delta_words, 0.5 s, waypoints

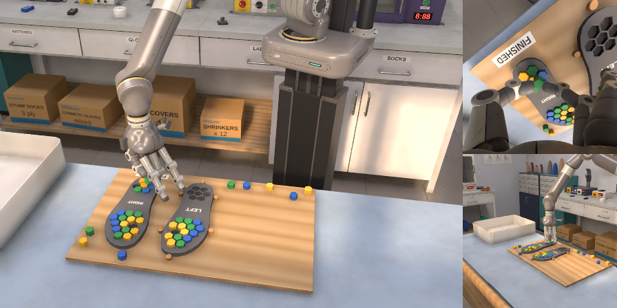R -228 799 1055, 5 100 -6, 71 -8 -70, 12, tips 0 -21 158, 30 116 164, 0 14 160, -30 117 164. Base. Camera 862, 1 56 83, 100 -1 0

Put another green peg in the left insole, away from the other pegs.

R right 100 near 30 tipaway 1 ccw 19 close 12t500501499i500500500m500497499r500500500 B501500500
